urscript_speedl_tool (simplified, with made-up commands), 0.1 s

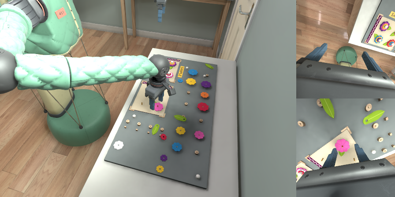R 41 683 627, 0 100 0, -61 0 -79, 55. L 82 531 1192, 0 100 0, -21 0 -98, 110. Camera 739, 0 72 69, 100 0 0

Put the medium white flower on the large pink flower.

right: speedl(in_tool([-0.007, 0.193, -0.011, 0.00, 0.00, -0.13]), a=5)
right: rq_move(141)
left: speedl(in_tool([0.000, -0.001, 0.000, 0.00, 0.00, 0.00]), a=5)
left: rq_move(0)
